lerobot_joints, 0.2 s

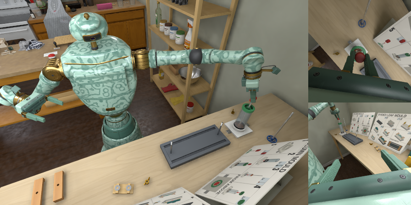R joints 7 43 32 143 -97 88 -54, 350 -213 260, 39 88 -27, 92 -38 11, 110. L joints 113 78 -81 56 -145 112 -10, 452 732 237, 22 26 -94, 78 -63 1, 25. Torso joints 295. Base. Camera 944 164 770, -72 12 -68, 19 98 -3
{"right_j1.pos": 7.3, "right_j2.pos": 42.9, "right_j3.pos": 31.8, "right_j4.pos": 143.1, "right_j5.pos": -96.7, "right_j6.pos": 88.5, "right_j7.pos": -54.5, "right_grip.pos": 100, "left_j1.pos": 112.6, "left_j2.pos": 77.9, "left_j3.pos": -81.2, "left_j4.pos": 55.8, "left_j5.pos": -145.4, "left_j6.pos": 111.6, "left_j7.pos": -10.2, "left_grip.pos": 23, "t1.pos": 295.4, "forward.pos": 0.0, "left.pos": 0.0, "turn_left.pos": 0.0}

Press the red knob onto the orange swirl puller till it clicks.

{"right_j1.pos": 7.3, "right_j2.pos": 42.9, "right_j3.pos": 31.7, "right_j4.pos": 143.1, "right_j5.pos": -96.7, "right_j6.pos": 88.4, "right_j7.pos": -54.5, "right_grip.pos": 100, "left_j1.pos": 113.5, "left_j2.pos": 77.4, "left_j3.pos": -81.3, "left_j4.pos": 55.3, "left_j5.pos": -146.4, "left_j6.pos": 112.6, "left_j7.pos": -11.0, "left_grip.pos": 14, "t1.pos": 295.7, "forward.pos": -0.1, "left.pos": -0.1, "turn_left.pos": 0.0}
